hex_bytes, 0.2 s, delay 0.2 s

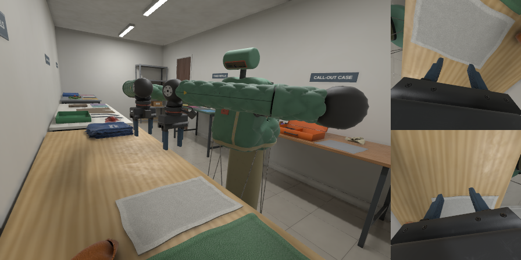R -235 231 839, 0 100 0, 71 0 71, 61. L -76 231 681, 0 100 0, -71 0 -70, 58. Base. Camera 1264, 1 24 97, 100 -6 0

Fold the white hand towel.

80080080080080080072680080080080080080077E849967809
